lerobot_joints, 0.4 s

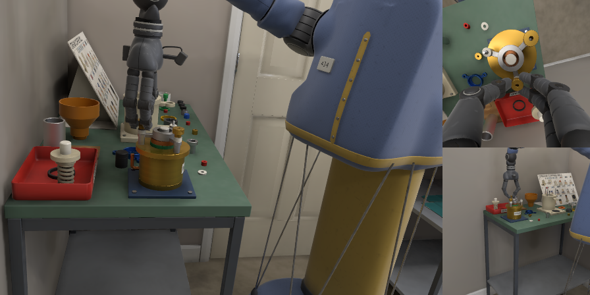R joints 116 23 -108 107 -76 20 119, 712 -34 160, -1 0 -100, 60 80 0, 12, tips 0 -19 177, 15 15 178, -15 16 178. Torso joints 625. Camera 1015 742 400, -53 -78 -33, -85 52 13
{"j1.pos": 115.8, "j2.pos": 23.5, "j3.pos": -108.1, "j4.pos": 107.4, "j5.pos": -76.0, "j6.pos": 20.4, "j7.pos": 119.2, "grip.pos": 8, "thumb_x.pos": 0.0, "thumb_y.pos": -19.2, "thumb_z.pos": 176.8, "index_x.pos": 15.2, "index_y.pos": 14.6, "index_z.pos": 177.8, "middle_x.pos": -15.2, "middle_y.pos": 15.6, "middle_z.pos": 178.1, "t1.pos": 624.8}

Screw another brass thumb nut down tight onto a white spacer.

{"j1.pos": 114.3, "j2.pos": 23.8, "j3.pos": -106.2, "j4.pos": 107.2, "j5.pos": -77.6, "j6.pos": 19.4, "j7.pos": 149.0, "grip.pos": 0, "thumb_x.pos": 0.0, "thumb_y.pos": -6.9, "thumb_z.pos": 172.1, "index_x.pos": 15.2, "index_y.pos": 6.1, "index_z.pos": 174.8, "middle_x.pos": -15.2, "middle_y.pos": 7.6, "middle_z.pos": 174.1, "t1.pos": 625.8}
